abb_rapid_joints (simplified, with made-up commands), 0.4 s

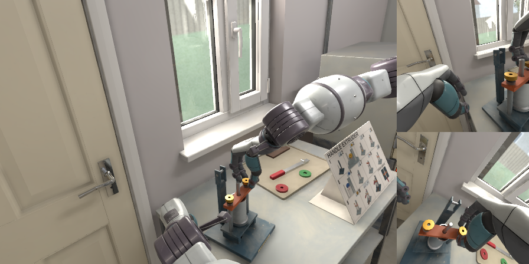R joints 75 57 -68 112 30 -89 92, 699 -331 180, 1 -2 -100, 77 -63 2, 23, tips 22 37 153, 34 79 154, 9 80 154. L joints 67 13 -53 70 63 -37 1, 834 -164 116, 0 -48 -88, -79 54 -30, 20, tips 22 -38 153, 30 -78 154, 6 -78 155. Torso joints 491. Base. Camera 575 329 663, 34 -84 -42, -94 -33 -9
T_ROB_R: MoveAbsJ [74.7,57.2,-68.4,112.3,30.2,-89.2,92.1], v10, fine, tool0;
T_ROB_R: g_MoveTo 22.5;
T_ROB_R: Set_thumb [21.6,37.0,152.6];
T_ROB_R: Set_index [33.6,79.3,154.3];
T_ROB_R: Set_middle [8.9,80.5,153.6];
T_ROB_L: MoveAbsJ [66.8,13.1,-53.0,70.3,63.1,-37.2,0.8], v10, fine, tool0;
T_ROB_L: g_MoveTo 19.6;
T_ROB_L: Set_thumb [21.5,-37.9,153.3];
T_ROB_L: Set_index [29.7,-77.7,154.2];
T_ROB_L: Set_middle [5.8,-78.1,154.7];
Set_torso [490.6];
Set_base [0.0,0.0,0.0];

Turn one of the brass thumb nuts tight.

T_ROB_R: MoveAbsJ [74.1,58.5,-67.8,111.5,30.4,-87.4,91.1], v50, fine, tool0;
T_ROB_R: g_MoveTo 24.0;
T_ROB_R: Set_thumb [21.5,35.7,153.1];
T_ROB_R: Set_index [33.6,79.1,154.3];
T_ROB_R: Set_middle [8.9,80.3,154.2];
T_ROB_L: MoveAbsJ [66.8,13.1,-53.0,70.1,63.3,-37.2,0.7], v10, fine, tool0;
T_ROB_L: Set_thumb [21.6,-37.7,152.7];
T_ROB_L: Set_index [29.7,-78.4,154.5];
T_ROB_L: Set_middle [5.0,-78.5,154.3];
Set_base [0.0,-0.1,0.0];
